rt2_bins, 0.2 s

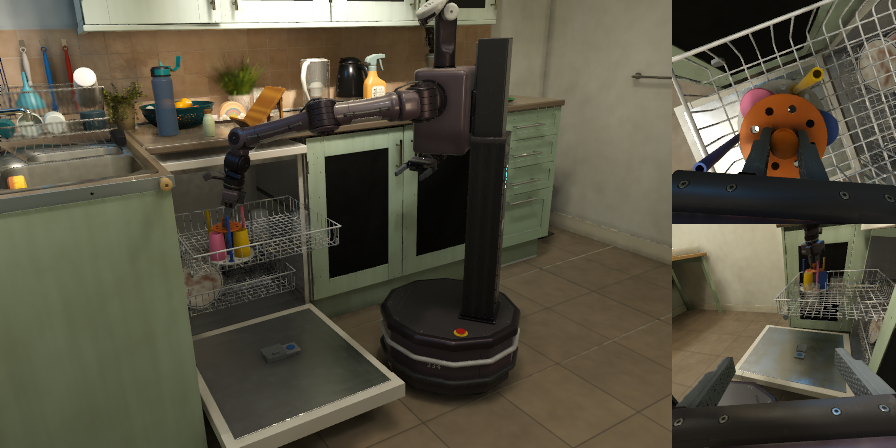R 223 -210 707, 33 91 -26, 94 -35 0, 110. L 662 444 673, 23 12 -97, 44 -90 0, 26. Base. Camera -325 1782 1219, 38 -86 -33, -92 -39 -3

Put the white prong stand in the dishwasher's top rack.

0 128 128 128 128 128 128 0 128 128 127 128 127 128 219 128 128 128
